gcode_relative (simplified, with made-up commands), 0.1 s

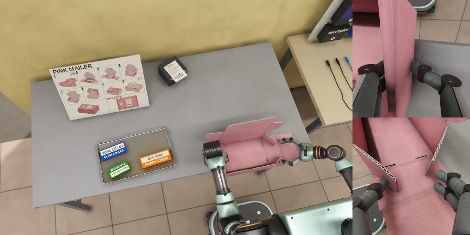R 393 -151 840, 36 71 -61, 92 -37 11, 76, tips 0 -47 146, 12 46 147, -12 46 146. L 415 167 825, -3 -23 -97, 1 97 -23, 2, tips 0 5 141, 12 -14 146, -12 -14 146. Base. Camera 145 444 2185, 37 -9 -93, -21 -98 1

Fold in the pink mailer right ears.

T1 G91 G1 X3.5 Y6.9 Z-0.6 A-0.2 B0.0 C4.0 S76.3
T2 G91 G1 X0.0 Y0.0 Z0.0 A0.0 B0.0 C0.0 S0.0
